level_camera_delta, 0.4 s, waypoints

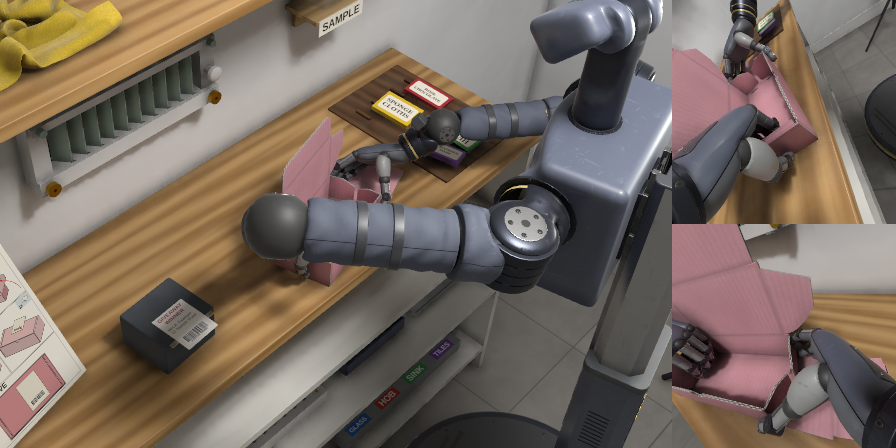R 98 1371 1463, -38 62 -69, -87 0 49, 96, tips 16 -17 120, 21 113 120, 5 113 122, -12 106 121, -27 104 103. L 11 1389 1275, 0 100 0, -47 0 -89, 7, tips 16 -38 122, 20 -59 125, 4 -59 124, -13 -61 120, -28 -59 109. Base. Camera 2268, 3 70 71, 100 -5 0

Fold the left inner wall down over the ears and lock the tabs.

R500500499500500500499t501500500i500498501m500500500r500500500l500500500 L501497500500499501494t502478492i500515495m501507498r501501500l501502500 B500500500
